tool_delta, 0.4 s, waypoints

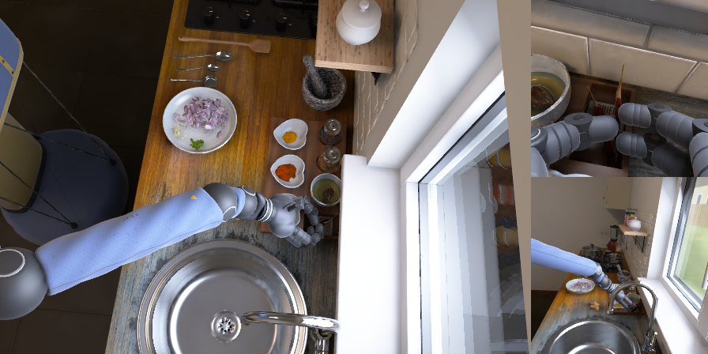R 168 1261 325, 76 64 -5, 1 -9 -100, 0, tips 0 -13 160, 15 8 161, -15 8 160. Base. Camera 2214, 2 94 35, 100 -2 0

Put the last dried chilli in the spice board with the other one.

R491499508t500502499i500498499m500499499
